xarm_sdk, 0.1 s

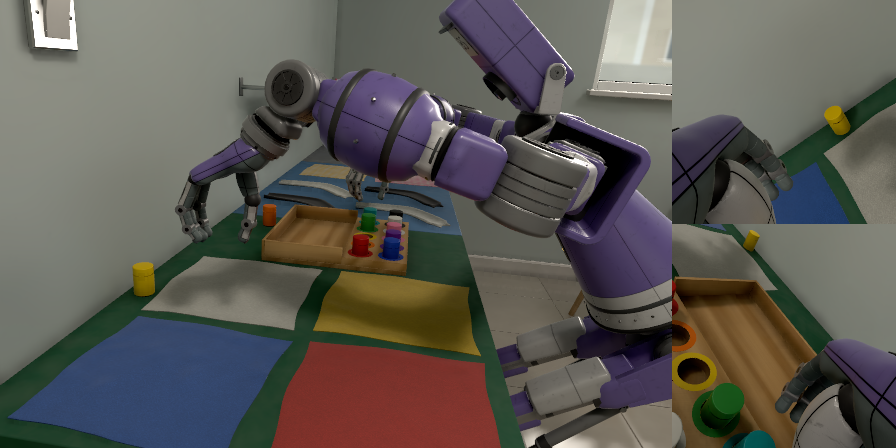R 469 -126 98, 0 0 -100, 84 54 0, 42, tips 15 18 124, 21 75 126, 4 76 125, -13 76 122. L 582 456 163, 0 0 -100, -100 -9 0, 39, tips 15 -20 124, 21 -74 125, 4 -74 125, -12 -75 122. Base. Camera 288 1063 385, 21 -93 -29, -97 -23 6
right.set_servo_cartesian([469.1, -126.3, 97.5, 179.9, -0.1, 123.0])
right.set_gripper_position(374)
right.move_thumb(14.9, 18.4, 124.1)
right.move_index(21.2, 75.5, 125.5)
right.move_middle(3.6, 75.8, 125.3)
right.move_ring(-12.5, 76.1, 122.0)
left.set_servo_cartesian([581.7, 456.3, 163.2, -180.0, -0.1, -84.7])
left.set_gripper_position(348)
left.move_thumb(15.4, -19.5, 124.3)
left.move_index(20.8, -73.9, 125.4)
left.move_middle(3.8, -73.8, 125.2)
left.move_ring(-12.4, -74.6, 122.1)
base.move(0.0, 0.0, 0.0)

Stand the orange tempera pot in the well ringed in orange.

right.set_servo_cartesian([499.5, -120.0, 113.6, 179.9, -0.1, 122.3])
right.set_gripper_position(376)
right.move_thumb(15.0, 18.1, 124.1)
right.move_index(21.2, 75.6, 125.5)
right.move_middle(3.7, 75.1, 125.2)
right.move_ring(-12.5, 76.2, 122.0)
left.set_servo_cartesian([581.8, 456.3, 163.0, -180.0, -0.1, -84.7])
left.set_gripper_position(351)
left.move_thumb(15.5, -19.3, 124.3)
left.move_index(21.2, -73.9, 125.4)
left.move_middle(3.9, -73.2, 125.1)
left.move_ring(-12.3, -74.7, 122.0)
